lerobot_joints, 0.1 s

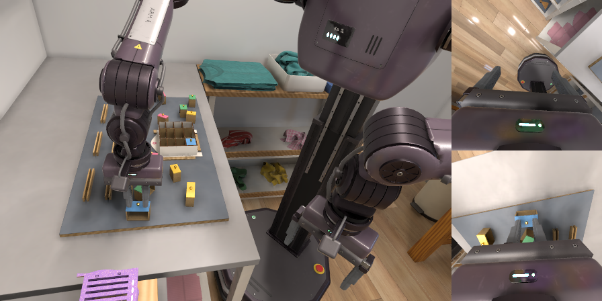R joints 86 26 -114 70 -64 5 -93, 557 -185 68, 0 0 -100, 75 -66 0, 24. L joints 83 46 -102 111 -75 -11 154, 407 177 110, 0 0 -100, 0 -100 0, 110. Torso joints 803. Base. Camera 771 192 564, -63 -47 -62, -67 73 14
{"right_j1.pos": 86.1, "right_j2.pos": 26.2, "right_j3.pos": -114.4, "right_j4.pos": 69.9, "right_j5.pos": -64.3, "right_j6.pos": 5.2, "right_j7.pos": -93.2, "right_grip.pos": 22, "left_j1.pos": 82.6, "left_j2.pos": 46.4, "left_j3.pos": -102.4, "left_j4.pos": 111.1, "left_j5.pos": -75.0, "left_j6.pos": -11.2, "left_j7.pos": 153.8, "left_grip.pos": 100, "t1.pos": 802.8, "forward.pos": 0.0, "left.pos": 0.0, "turn_left.pos": 0.0}

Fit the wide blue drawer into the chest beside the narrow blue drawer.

{"right_j1.pos": 85.5, "right_j2.pos": 26.1, "right_j3.pos": -114.5, "right_j4.pos": 69.7, "right_j5.pos": -63.5, "right_j6.pos": 4.7, "right_j7.pos": -93.2, "right_grip.pos": 0, "left_j1.pos": 82.6, "left_j2.pos": 46.4, "left_j3.pos": -102.4, "left_j4.pos": 111.1, "left_j5.pos": -75.0, "left_j6.pos": -11.2, "left_j7.pos": 153.9, "left_grip.pos": 100, "t1.pos": 802.9, "forward.pos": 0.0, "left.pos": 0.1, "turn_left.pos": 0.0}
